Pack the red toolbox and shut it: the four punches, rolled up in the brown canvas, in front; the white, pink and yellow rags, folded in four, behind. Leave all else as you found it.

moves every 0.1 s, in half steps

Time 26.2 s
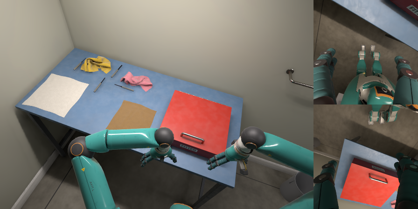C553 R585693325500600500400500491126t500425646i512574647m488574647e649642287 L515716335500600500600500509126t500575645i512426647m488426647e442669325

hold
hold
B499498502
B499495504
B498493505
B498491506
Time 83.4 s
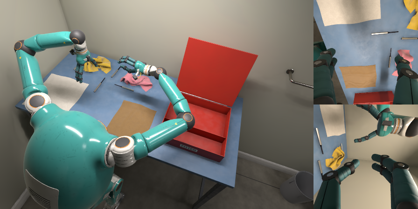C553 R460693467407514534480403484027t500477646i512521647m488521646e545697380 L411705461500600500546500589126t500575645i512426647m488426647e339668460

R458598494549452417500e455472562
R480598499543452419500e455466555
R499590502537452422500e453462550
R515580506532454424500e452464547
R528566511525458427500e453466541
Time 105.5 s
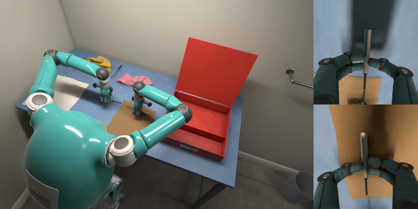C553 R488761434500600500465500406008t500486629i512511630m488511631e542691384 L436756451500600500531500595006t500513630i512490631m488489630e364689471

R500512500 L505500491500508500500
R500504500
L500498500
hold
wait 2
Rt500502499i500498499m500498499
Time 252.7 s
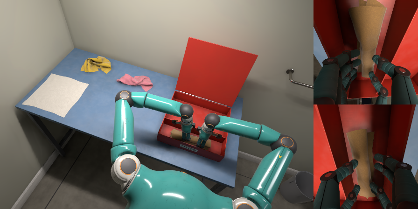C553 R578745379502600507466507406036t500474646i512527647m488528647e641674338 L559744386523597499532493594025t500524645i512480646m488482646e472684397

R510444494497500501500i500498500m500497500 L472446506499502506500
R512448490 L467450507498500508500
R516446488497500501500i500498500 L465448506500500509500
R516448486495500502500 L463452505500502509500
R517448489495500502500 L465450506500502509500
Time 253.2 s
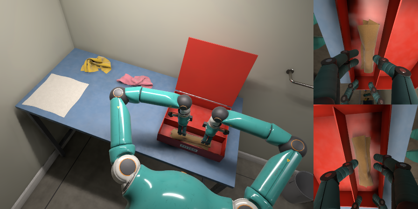C553 R582731376501600504466504406033t500474646i512525647m488525647e643668333 L550730388517599498534496594031t500525645i512477646m488477646e466676395

R516448488 L465450506498500508500
R516450488496500500500 L466452504498500508500
R515454490 L468458505500500509500e485472490
R512460490497500501500 L475464505
R509470491497500501500 L479470505500500504500
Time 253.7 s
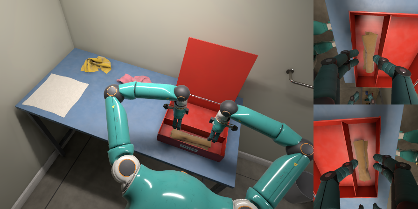C553 R586717373500600501466501406033t500474646i512525647m488525647e645662328 L542717389510599497534499594031t500525645i512477646m488476646e461669392

R507482495 L485482503
L495490502499500502500
hold
hold
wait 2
L500502500
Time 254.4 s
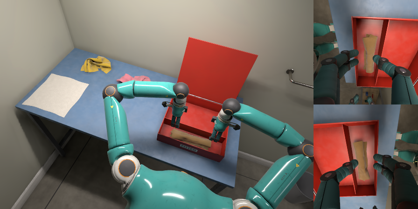C553 R587715372500600500466500406033t500474646i512525647m488525647e646661327 L540715390509600497534500594031t500525645i512477646m488476646e461669391

L501504498
hold
hold
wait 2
B501502502
B502505505
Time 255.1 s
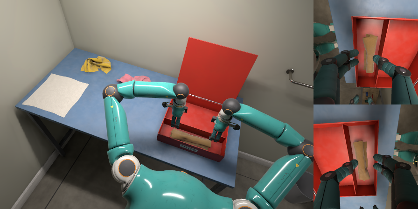C553 R586715372500600500466500406033t500474646i512525647m488525647e645661327 L540715389509600497534500594031t500525645i512477646m488476646e460669392

B504508507
B505511509
B506514512
L499500502 B507517514
B508520516
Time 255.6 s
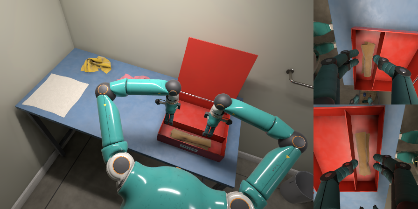C553 R578715379500600500470500405033t500474646i512525647m488525647e638661337 L530715395509600497530500595031t500525645i512477646m488476646e451669394

B509522518
B511524521
B512527523
B512529524
B512531526
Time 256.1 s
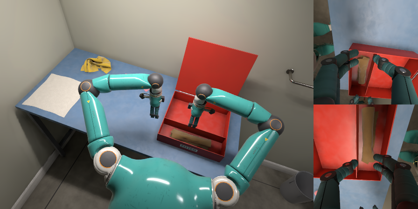C553 R558715393500600500477500403033t500474646i512525647m488525647e622661355 L510716404509600498522500597031t500525645i512477646m488476646e431669397

B513533527
B514535529
B515536530
B516537532
B516538532
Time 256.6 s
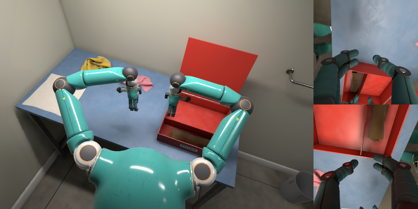C553 R530715409500600500488500401033t500474646i512525647m488525647e598661378 L480716415509600499511500599031t500525645i512477646m488476646e403669398

B516539533
B516540533
B516540533
B516540533
B516540534
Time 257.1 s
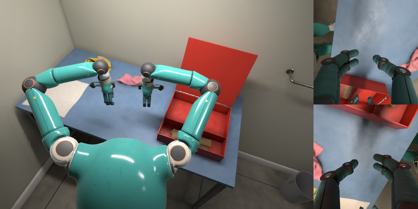C553 R495715423500600500501500400033t500474646i512525647m488525647e567661401 L446716422509600500499500600031t500525645i512477646m488476646e371669397

B516539534
B516539533
B516539533
B516539532
B515537531
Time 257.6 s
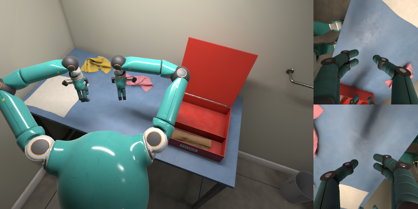C553 R460715432500600500513500401033t500474646i512525647m488525647e533661420 L411716426509600501486500599031t500525645i512477646m488476646e340669391

B514535529
B514534528
B514533527
B513531526
B512528524
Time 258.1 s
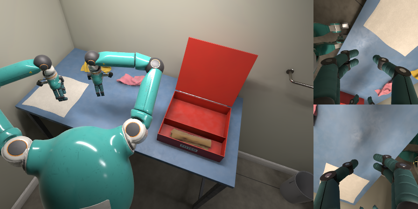C553 R429715437500600500524500403033t500474646i512525647m488525647e503661432 L380716425509600502476500597031t500525645i512477646m488476646e314669383

B510525522
B510524520
B509522518
B508519516
B507516514
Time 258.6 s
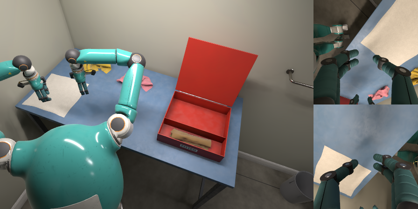C553 R407715438500600500531500405033t500474646i512525647m488525647e482661439 L360716423509600503469500595031t500525645i512477646m488476646e297669375

B506513511
B505510509
B503508507
B502505504
hold
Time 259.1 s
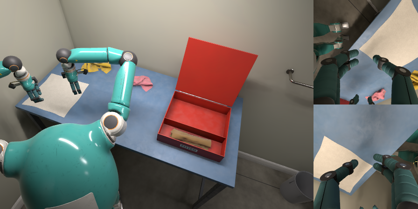C553 R398715438500600500534500406033t500474646i512525647m488525647e473661441 L351716421509600503466500594031t500525645i512477646m488476646e290669372

hold
hold
hold
hold
R497508519500492500500t500499500i500501500m500501500 L504512502500492500500t500502500i500498500m500498500
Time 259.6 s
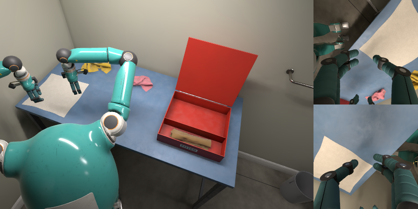C553 R399715438500600500534500406033t500474646i512525647m488525647e473661441 L352716421509600503466500594031t500525645i512477646m488476646e290669372

R492518541498482499500 L512524504497482501500
R489526560498472499500t500499500 L516536504497474501500t500502500i500498500
R486530569498466499500 L517540507497470501500
R484532573498466499500 L517544507496466503500
R485532576500466500500 L520544506495466502500
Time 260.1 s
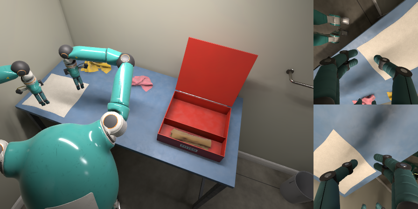C553 R396722454501600498556498417035t500473646i512526647m488526647e469669444 L356725423507600502444502583035t500527646i512474647m488475646e292671376

R485534576501464498500 L520544506497466501500
R485534576501464498500 L520544506497466501500
R485532576500464500500 L520544506497468501500
R485534576500464500500 L520544506497466501500
R485538571500466500500 L520544506497466501500
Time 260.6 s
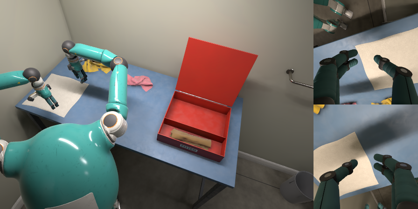C553 R392731474502600498580497441035t500473646i512526647m488526647e459677447 L361737424505600501421503561035t500527646i512474647m488475646e296675382

R483544566501466498500 L517544507496468500500
R482556551501470498500 L517540507496470500500
R481564535502474501500 L515536506497472501500
R485556524502480501500 L513528505499478502500
R490544515502486501500 L511520501499484502500e510502510
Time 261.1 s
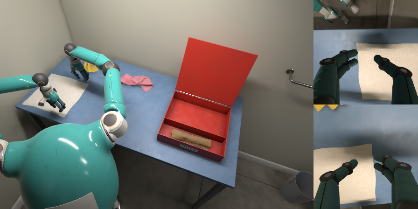C553 R388746487504600498593496463035t500473646i512526647m488526647e448686447 L365747426504600499408504538035t500527646i512474647m488475646e300680387

R494524508 L504510500e508500506
L500502500500498500500e502498501
L500500500
R500500500500500500500
hold
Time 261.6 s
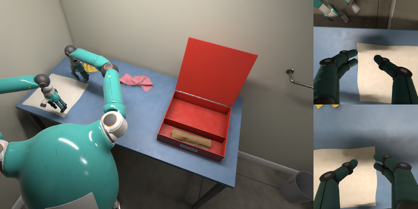C553 R387749488503600499594496466035t500473646i512526647m488526647e447688447 L366749426503600499406503534035t500527646i512474647m488475646e300680388

hold
R500506500 L500506500
R500512500 L500514500
R500520500 L500522500
R502524501 L500524500
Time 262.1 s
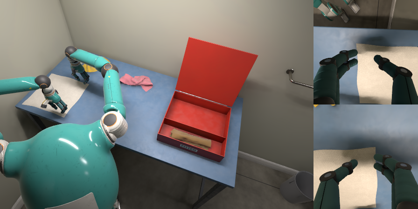C553 R387751488504600499594496466035t500473646i512526647m488526647e447689447 L366751426503600499406503534035t500527646i512474647m488475646e300681388

R502528501 L500526500
R502528501 L500526500
R502526501 L500528500498498499500
R501524503 L500526500
R499520502 L500520500
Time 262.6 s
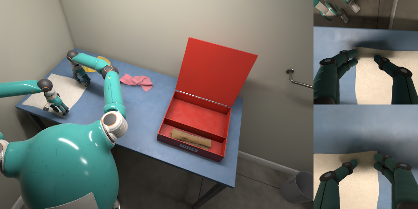C553 R387759488503600499594496466035t500473646i512526647m488526647e447693448 L366759426503600498406504534035t500527646i512474647m488475646e301685389

R500514500 L500514500
hold
R502510501
L500510500
Rt500498501 Lt500501501
Rt500503501i500495500m500495500 Lt500498501i500504500m500503500
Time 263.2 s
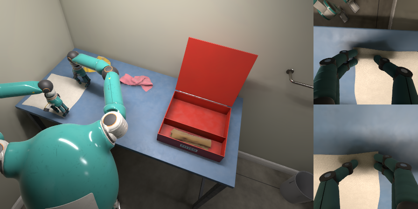C553 R387759488503600499594497466034t500474645i512526647m488526647e447693448 L366759426503600499406503534035t500526645i512474647m488475646e301686390

Rt500504501m500494500 Lt500497501i500505500m500504500
Ri500495500m500494500 Lt500496500i500505500
R503510499t500505500i500494500m500494500 Lt500496500i500505500m500504500
Rt500505500i500495500m500494500 Li500505500m500504500
Ri500494500m500494500 Lt500497501i500505500m500504500
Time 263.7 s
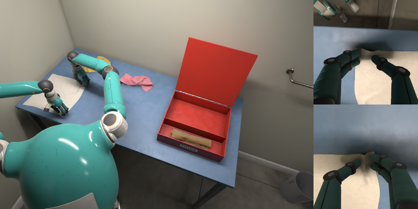C553 R387759488503600499594497466018t500482645i512517647m488516647e447693448 L366759426503600499406503534022t500521644i512482647m488480646e301686390

Rt500504501i500494500m500494500 Li500505500m500504500
Rt500504501i500495500m500495500 Lt500498501i500505500m500504500
Rt500504501i500495500m500495500 Lt500497501i500505500m500504500
Rt500504500i500494500m500495500 Li500505500m500504500
Rt500504500i500495500m500495500 Lt500497501i500505500m500504500
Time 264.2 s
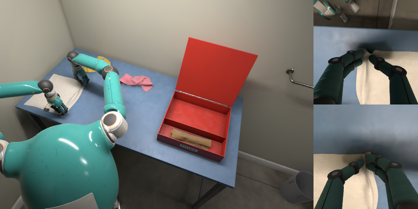C553 R387759488503600499594497466003t500489645i512509647m488508647e447693448 L366759426503600499406503534010t500515644i512489646m488486646e301686390

Rt500504501i500494500m500495500 Lt500497501i500505500m500504500
Rt500504501i500495500m500495500 Lt500497501i500505500m500504500
Rt500499500i500494500m500495500 Lt500497501i500505500m500504500
Ri500493499m500494499 Lt500497501i500505500m500504500
Rt500507497i500494497m500494497 Lt500497501i500505500m500504500
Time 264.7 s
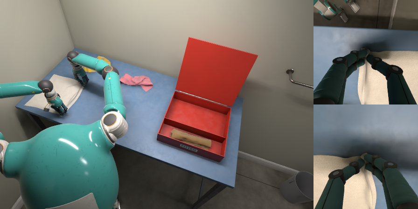C553 R387759488503600499594497466000t500488646i512504647m488504647e447693448 L366759426503600499406503534000t500510645i512495647m488491646e301686389

Rt500514494i500492495m500492495 Lt500501501i500505500m500504500
Rt500518492i500489494m500489494 Lm500505500
Li500501499m500506500
Lt500501500m500506499
Lt500497499i500504498m500503498
L496512500500500500500t500492497i500509497m500506497
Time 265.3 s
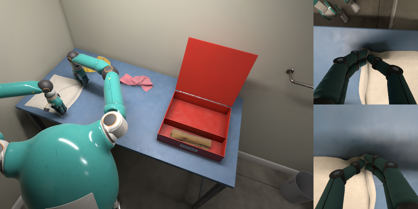C553 R387759488503600499594497466000t500491645i512504647m488504646e447693448 L366759426503600499406504534000t500511645i512495647m488495647e301686389

Lt500487494i500513495m500510495
L498510499t500485493i500514494m500512494
hold
hold
R503492499e503488499 L500494500
R505474498e507478499 L500476500
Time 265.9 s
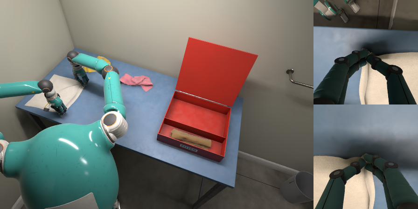C553 R387758488503600499594496466000t500492645i512504647m488504646e447693448 L366758426503600499406504534000t500509645i512498647m488496646e301686389

R509452496 L507452499
R514442491 L514440496
R522440489 L522440493
R531444489 L528444490
R533446488 L533446488
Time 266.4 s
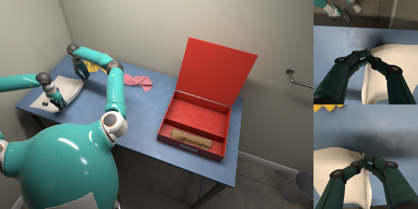C553 R393743486503600499594497466000t500492645i512504647m488504646e454684448 L371743424504600499406504534000t500509645i512498647m488496646e303678390

R536446488 L534446487
R536446488 L537446486
R537448486 L537448486e528466508
R540452485 L539452487e527462505
R544454485 L542454486e534466509
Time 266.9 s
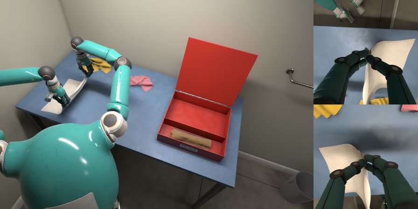C553 R403728482503600499594497466000t500492645i512504647m488504646e465676447 L382728421504600499406504534000t500509645i512498647m488496646e310669391

R548462482 L545460483
R551466482 L552466480
R555472482 L556472480
R558476481 L557476478
R559480479 L557478478
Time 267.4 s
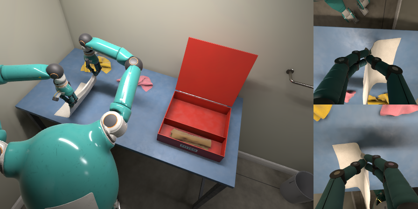C553 R418720477503600499594497466000t500492645i512504647m488504646e480672444 L396720415503600499406504534000t500509645i512498647m488496646e321662395

R559480479 L557478478
R553482481 L553482481
R548484482 L547484484
R537488486 L536488488
R528490490 L528490490
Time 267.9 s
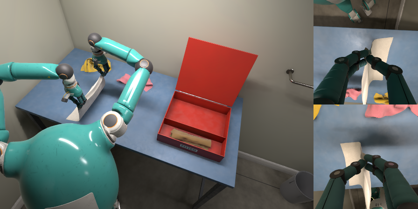C553 R431715472503600499594497466000t500492645i512504647m488504646e493670439 L409715411503600499406504534000t500509645i512498647m488496646e333658397

R514494494 L514494494
R504498500
hold
hold
hold
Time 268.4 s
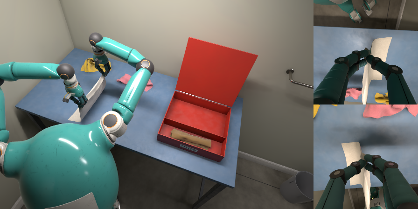C553 R432715472503600499594497466000t500492645i512504647m488504646e495670438 L410715410504600499406504534000t500509645i512498647m488496646e334657397

hold
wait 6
R501502498 L503502499
R507514495 L507512495
R515526492 L514526491
R522538489e526508489 L519540490
